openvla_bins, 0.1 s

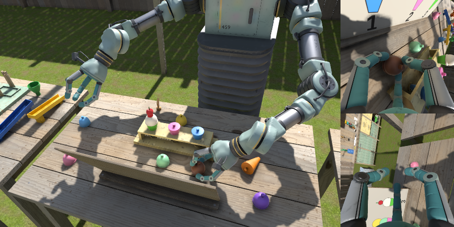R -321 -51 841, -58 81 2, 50 34 79, 40, tips 0 -28 147, 24 14 147, -24 14 146. L 93 177 834, -69 46 55, -71 -58 -40, 40, tips 0 20 146, 29 -13 147, -29 -14 147. Base. Camera 732, -8 -75 -66

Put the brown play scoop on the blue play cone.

128 128 128 128 128 128 71 128 128 128 128 128 128 128 128 128 128 110 125 128 128 128 45 128 128 128 128 128 128 128 128 128 128 128 128
